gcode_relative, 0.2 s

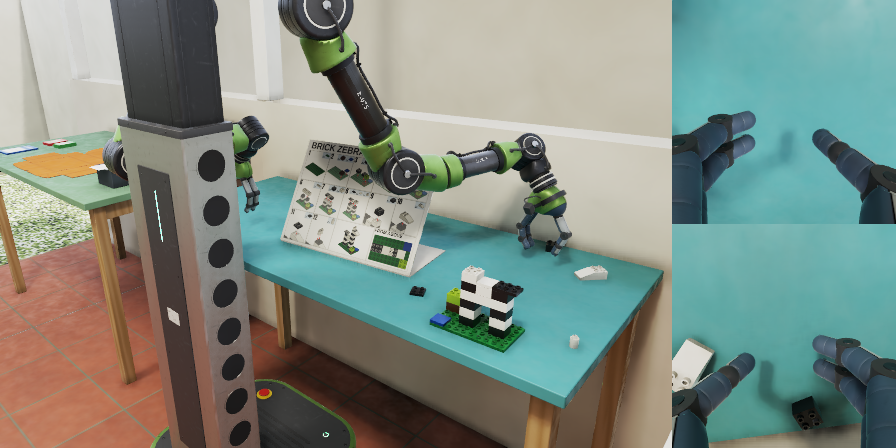R 539 -523 52, 0 0 -100, 8 100 0, 50, tips 0 -34 145, 12 33 146, -12 33 146. L 230 269 72, 0 0 -100, -6 100 0, 50, tips 0 34 145, 12 -33 146, -12 -33 146. Base. Camera -692 -1000 581, 68 65 -35, 68 -73 -2

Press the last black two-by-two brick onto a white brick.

T1 G91 G1 X40.5 Y-5.1 Z2.5 A0.1 B0.1 C7.6 S50.5
T2 G91 G1 X0.0 Y0.0 Z0.0 A0.0 B0.0 C0.0 S49.7
